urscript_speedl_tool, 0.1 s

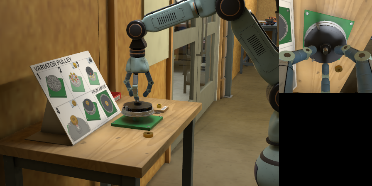R -7 369 1519, 0 100 0, 77 0 -64, 44, tips 0 -30 147, 26 15 146, -26 15 146. Base. Camera 486, 0 23 97, 100 0 0

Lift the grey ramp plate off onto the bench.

speedl(in_tool([0.000, -0.001, 0.069, 0.02, -0.02, 0.03]), a=5)
rq_move(181)
set_thumb([0.000, 0.027, 0.000])
set_index([-0.021, -0.011, -0.001])
set_middle([0.014, -0.011, 0.000])
set_base([0.000, 0.000, 0.00])
